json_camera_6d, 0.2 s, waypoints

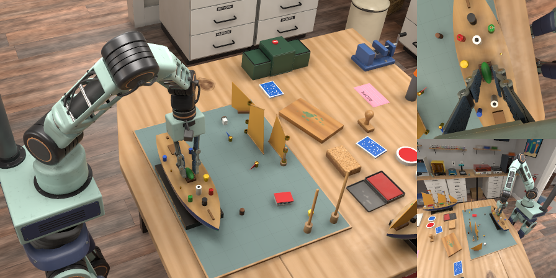R -56 85 1547, 5 83 56, -91 26 -31, 26. Base. Camera 1254, 3 -73 -69
{"arm": {"position": [-0.056, 0.085, 1.547], "rotation": [0.406, 0.495, -0.769, -0.913, 0.262, -0.314], "gripper": 0.026}, "base": [0.000, 0.000, 0.000]}

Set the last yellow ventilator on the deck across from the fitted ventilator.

{"arm": {"position": [-0.056, 0.077, 1.540], "rotation": [0.412, 0.501, -0.761, -0.910, 0.267, -0.316], "gripper": 0.026}, "base": [0.000, 0.000, 0.000]}
